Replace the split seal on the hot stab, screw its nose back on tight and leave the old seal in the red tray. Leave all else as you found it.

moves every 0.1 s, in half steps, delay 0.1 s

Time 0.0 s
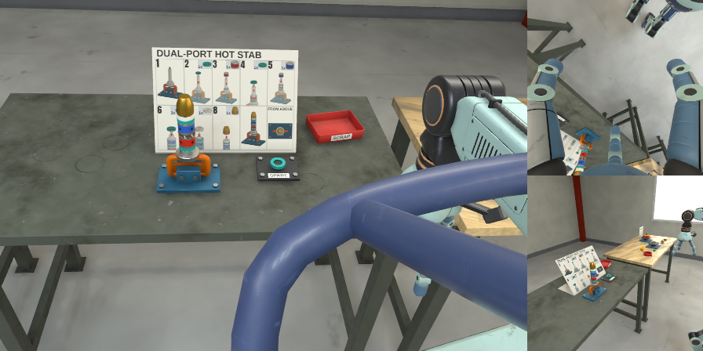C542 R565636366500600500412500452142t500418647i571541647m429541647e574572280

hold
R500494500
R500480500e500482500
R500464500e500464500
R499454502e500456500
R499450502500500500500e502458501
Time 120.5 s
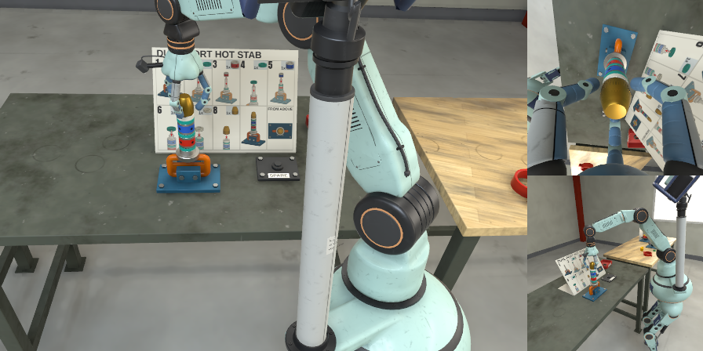C542 R462655488500600500505500600049t500467646i528516647m472516647e528573435

R500500500498396499500
R500500500500394500500
R500500500500394500500
R500500500500396500500
R500500500500398500500
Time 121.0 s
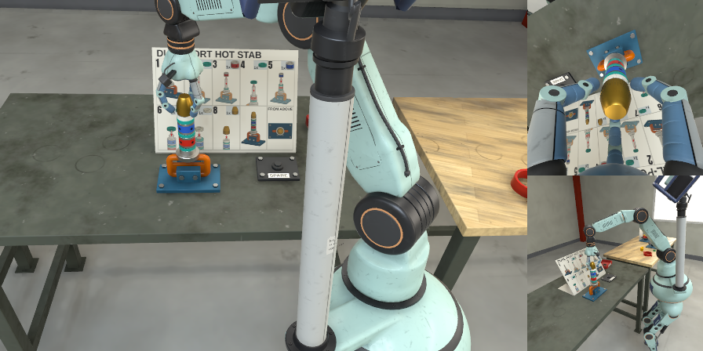C542 R462655488500600500418500558049t500467646i528516647m472516647e528573435

R500500500500396500500
R500500500500394500500
R500500500500396500500
R500500500500396500500
R500500500500400500500
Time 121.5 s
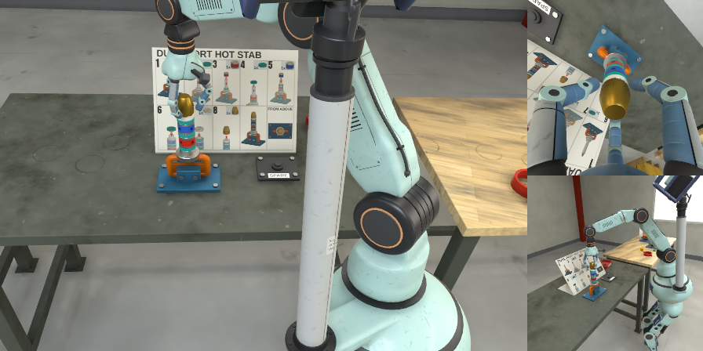C542 R462655488499600500407500464049t500467646i528516647m472516647e528573435

R500500500500416500500
R500500500500440500500
R500500500500468500500
hold
hold
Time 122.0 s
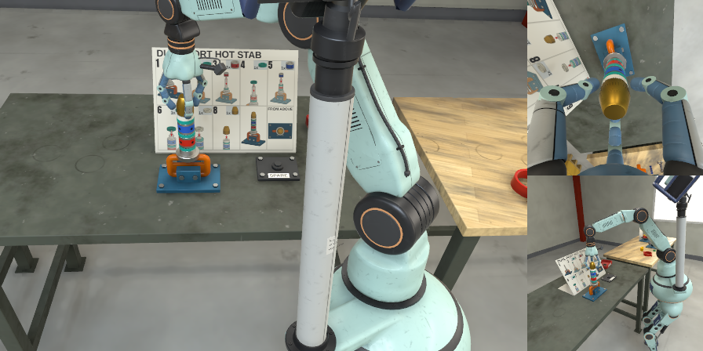C542 R462655488499600500433500425049t500467646i528516647m472516647e528573435

R500500500500502500500t500505500i495497500m505497500
R500500500500504500500
R500500500500508500500t500505500i495497500m505497500
R500500500500516500500t500505500i495497500m505497500
R500500500500532500500t500501500i498499499m502499499
R500500500501550498500t500511496i485492493m514491493
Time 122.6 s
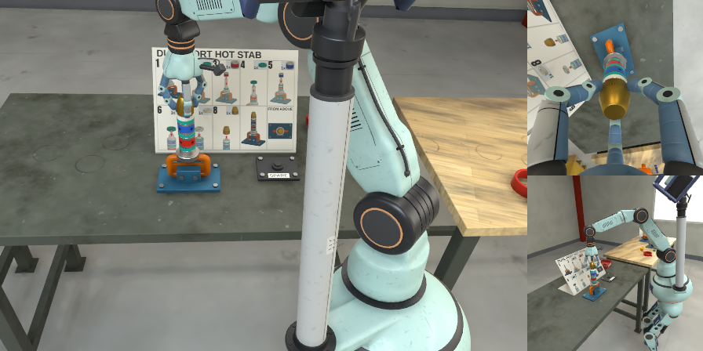C542 R462655488499600500426500433039t500472647i524513648m476514648e528573435

R500500500501570498500t500521490i473485484m527483484
R500500500500586500500t500528485i465481476m535478475
R500498500499594502500t500525488i468484480m531480480
R500498500500594500500t500527486i465483477m533478477
R500498500500594500500
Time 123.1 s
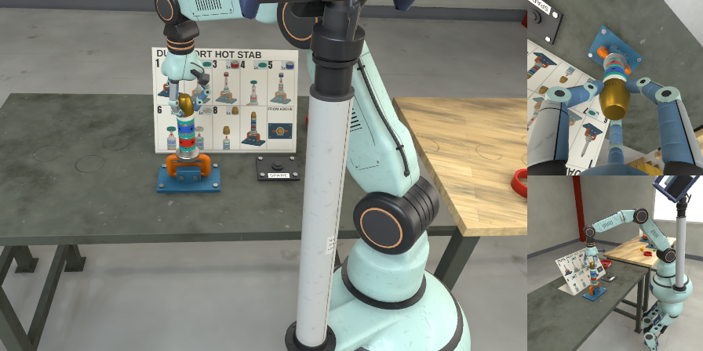C542 R462655488500600500400500501035t500475646i522511646m479514646e528573435

R500498500500594500500m532477477
R502498501500594500500i465484477
R500498500500594500500
R500498500500594500500
R502498501500594500500
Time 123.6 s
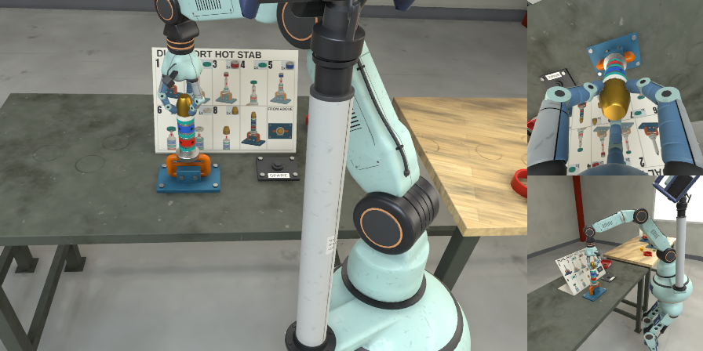C542 R462655488500600500438500578035t500475646i522512646m478514646e528573435

R502498501500596500500
R501496498500592500500
R501496498500574500500
R501496498500556500500
R501496498500544500500t500524488i467486480m529478480
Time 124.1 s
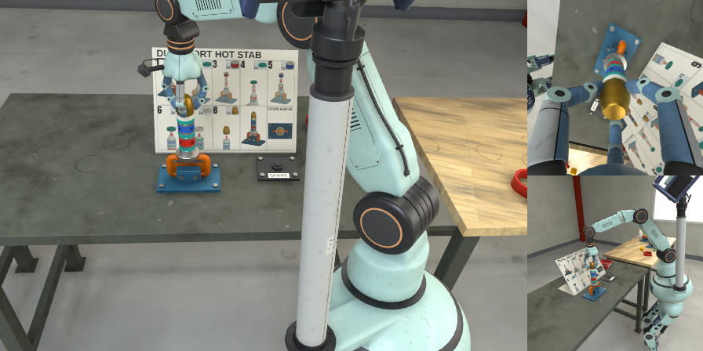C542 R462655488500600500508500600035t500475646i522512646m478514646e528573435

R501496498500538500500t500520491i472489485m524481484
R501496498500536500500t500522489i469487482m528479481
R501496498500534500500t500525487i466485479m531477478
R501496498500534500500t500526486i465484477m532476476
R501496498500534500500
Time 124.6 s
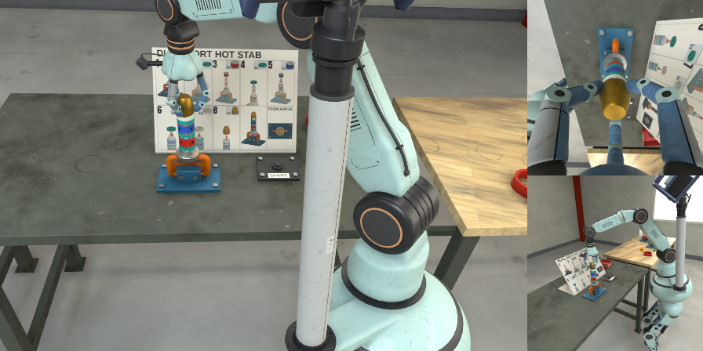C542 R462655488500600500544500590035t500475646i522512646m478514646e528573435

R501496498500534500500
R501496498500534500500
R501496498500534500500
R501496498500534500500
R501496498500534500500i464486477
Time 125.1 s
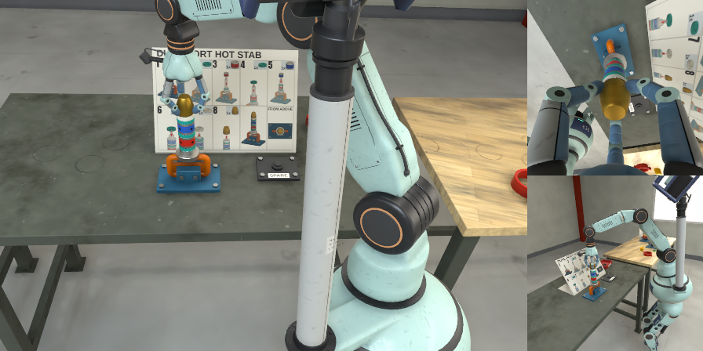C542 R462655488500600500570500571035t500475645i522511646m478514646e528573435

R501496498500536500500
R501496498500536500500m530475477
R501496498500534500500
R501496498500526500500
R500496500500518500500i462488477m529473477
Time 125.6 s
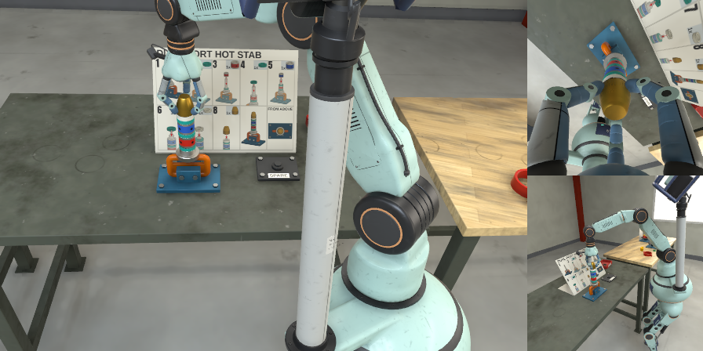C542 R462655488500600500590500544034t500475645i523510646m480515646e528573435

R500496500500514500500
R501496498500514500500
R501496498500514500500i461490477m528471477
R500496500500514500500
R500496500500514500500
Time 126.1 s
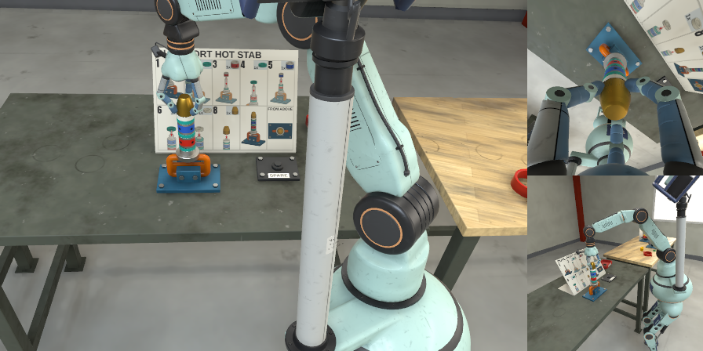C542 R462655488500600500594500533034t500475645i523510646m480515646e528573435

R501496498500514500500
R501496498500514500500i461491477m528470476
R501496498500514500500
R500496500500514500500
R500496500500514500500
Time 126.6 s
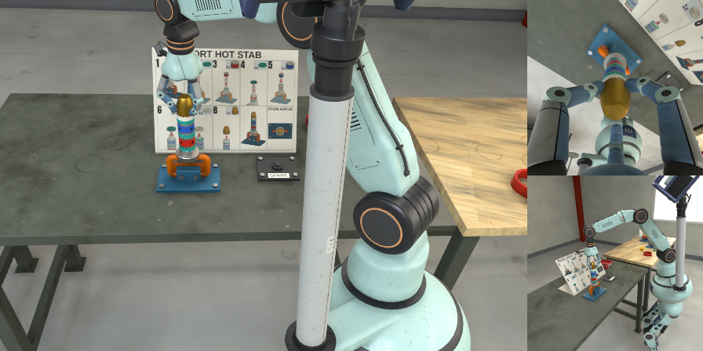C542 R462655488500600500597500523034t500475645i523510646m480515646e528573435

R500496500500516500500i460492476m527469475
R501496498500516500500
R501496498500516500500
R500496500500514500500
R500496500499514502500t501525487i460493476m527469475
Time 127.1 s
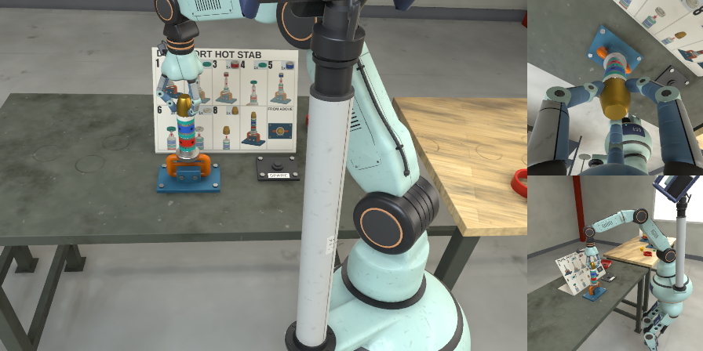C542 R462655488500600500599500513034t500475645i523510646m479514646e528573435

R501500498500498500500
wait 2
Rt501525487i461492477m527470476
hold
R501500498500502500500t500515494i476495489m518482489
R501500498500498500500t500501500i498499500m502498500
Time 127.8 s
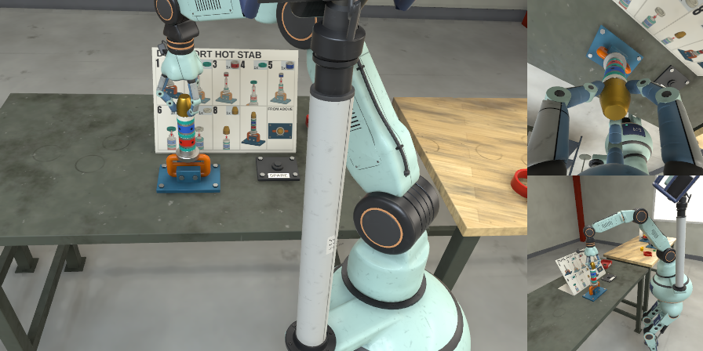C542 R462655488500600500599500514034t500475645i521512646m478513646e528573435

R501500498500498500500t500498500i502500500m499501500
R501500498500496500500t500496500i503502500m497502500
R500496500500496500500t500491500i508506500m491504500
R500486500t500477500i520513499m480511499
R500470500t500469501i527517500m473515500
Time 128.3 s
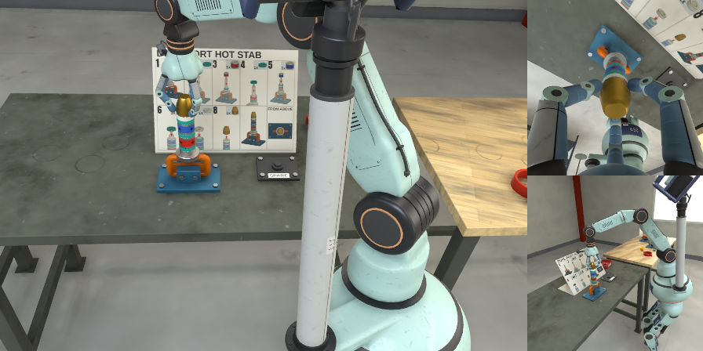C542 R462654488500600500598500518049t500467646i529516647m472517647e528573435

R500450500t500463501i531518500m468518500
R501434498t500468500i529517500m469517500
R505426495
R516428486
R531440471t500497500
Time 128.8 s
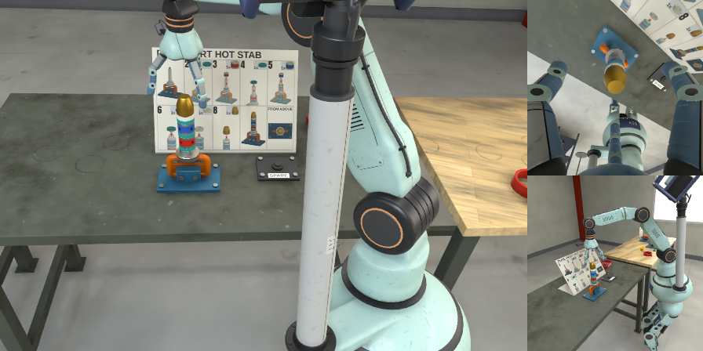C542 R463639487500600500598500518142t500420647i570540647m430540647e531570432

R542452462
R545468459
R540478463
R528486475
R516492486
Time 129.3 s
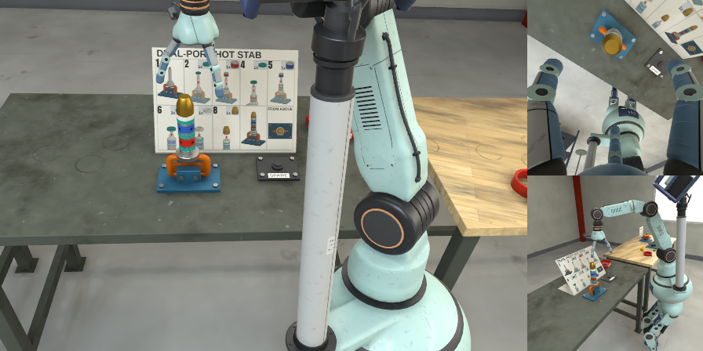C542 R472629478500600500598500518142t500418647i571541647m429541647e541562424

hold
hold
hold
hold
hold
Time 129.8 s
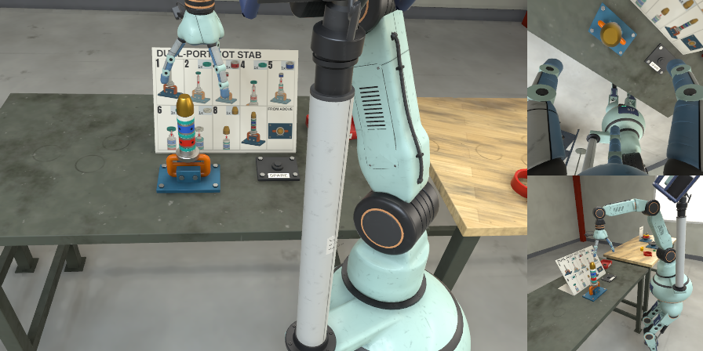C542 R474628476500600500598500518142t500418647i571541647m429541647e543561422

hold
hold
hold
hold
hold
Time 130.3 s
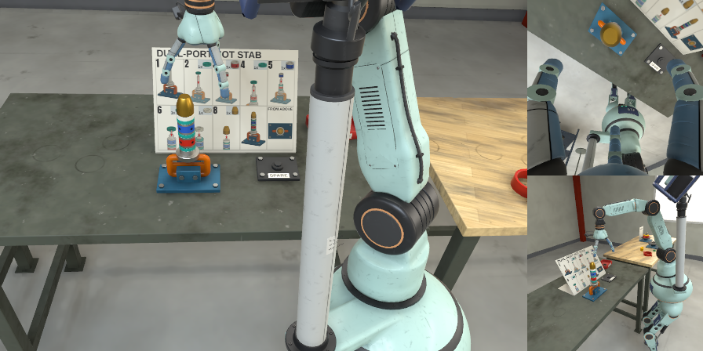C542 R475628476500600500598500518142t500418647i571541647m429541647e543561422

hold
hold
hold
hold
hold
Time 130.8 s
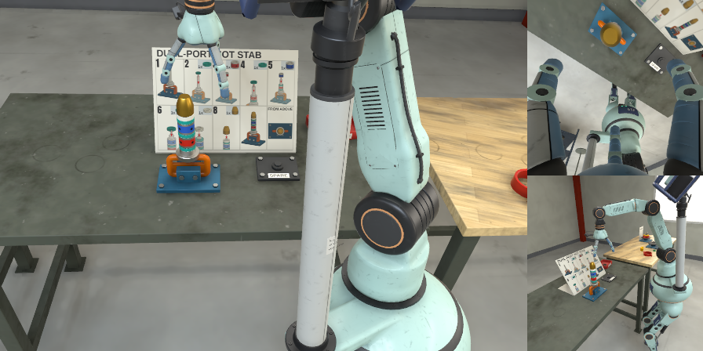C542 R475628476500600500598500518142t500418647i571541647m429541647e543561422

done
